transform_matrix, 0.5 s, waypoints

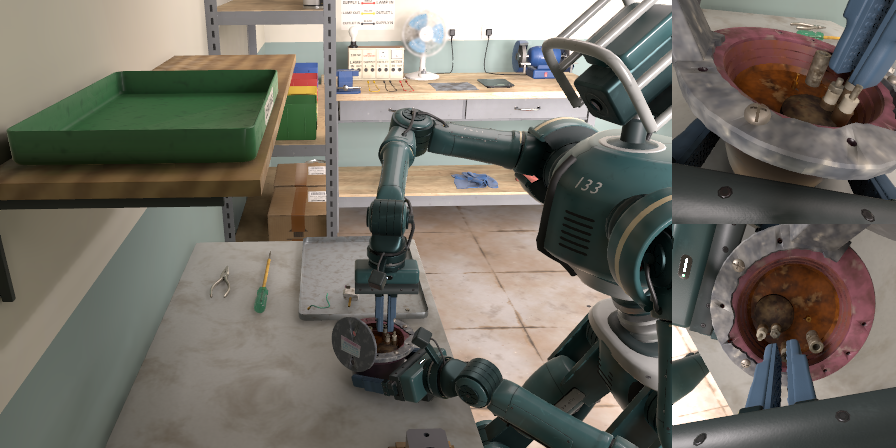R 433 8 98, 0 1 -100, 100 -8 0, 7. L 450 35 24, 70 -65 -29, -68 -74 2, 99. Base. Camera 568 956 703, -4 -92 -39, -100 5 -1
right matrix: 0.079 0.997 0.000 0.433 0.997 -0.079 0.012 0.008 0.011 -0.001 -1.000 0.098; gripper: 0.007
left matrix: 0.225 -0.677 0.701 0.450 -0.185 -0.736 -0.652 0.035 0.957 0.017 -0.291 0.024; gripper: 0.099
base: 0.000 0.000 0.000

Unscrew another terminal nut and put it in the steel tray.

right matrix: 0.683 0.731 0.008 0.437 0.731 -0.683 0.004 0.006 0.009 0.003 -1.000 0.097; gripper: 0.022
left matrix: 0.227 -0.678 0.699 0.449 -0.188 -0.735 -0.651 0.035 0.955 0.016 -0.295 0.024; gripper: 0.089
